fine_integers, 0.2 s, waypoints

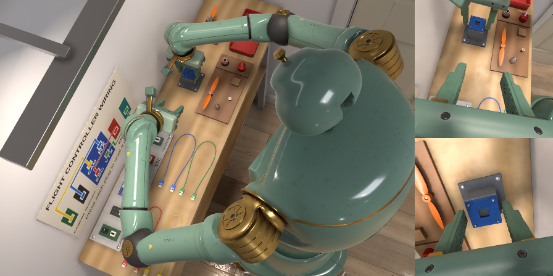R 538 -112 61, -2 -1 -100, 97 25 -2, 51. L 468 45 162, 18 -68 -71, -97 -25 0, 50. Base. Camera -36 372 1427, 26 -23 -94, -79 -61 -7
53816,-11182,6084,-19233,-24735,227,5056,46783,4515,16153,20141,-15545,8214,4963,0,0,0

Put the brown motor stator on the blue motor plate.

53752,-11271,6232,-19251,-24741,204,5656,46755,4510,16185,20140,-15549,8220,4963,24,2,-1
